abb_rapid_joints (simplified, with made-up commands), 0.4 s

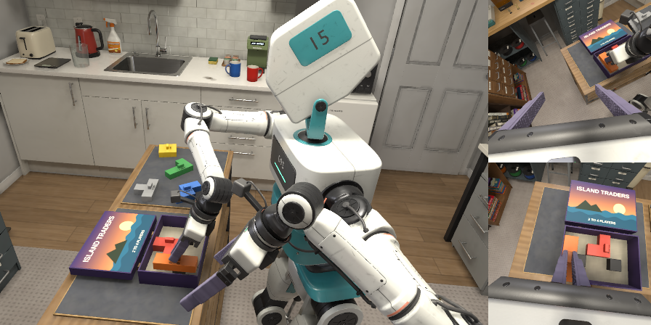R joints 100 -1 -100 99 -105 90 116, 443 50 108, 43 -12 -90, -27 -96 0, 11. L joints 58 93 -19 131 -74 83 8, 386 314 301, 54 -24 -81, -55 -83 -13, 128. Torso joints 378. Base. Camera 441 796 854, -20 -83 -51, -98 20 5
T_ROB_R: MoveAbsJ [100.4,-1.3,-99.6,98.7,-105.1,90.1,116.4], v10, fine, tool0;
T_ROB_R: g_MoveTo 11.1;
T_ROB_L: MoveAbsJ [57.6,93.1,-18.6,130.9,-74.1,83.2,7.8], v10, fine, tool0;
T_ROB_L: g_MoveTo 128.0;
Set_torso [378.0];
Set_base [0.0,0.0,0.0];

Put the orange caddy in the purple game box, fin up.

T_ROB_R: MoveAbsJ [99.8,-1.3,-100.2,98.8,-105.7,89.7,116.6], v20, fine, tool0;
T_ROB_R: g_MoveTo 0.0;
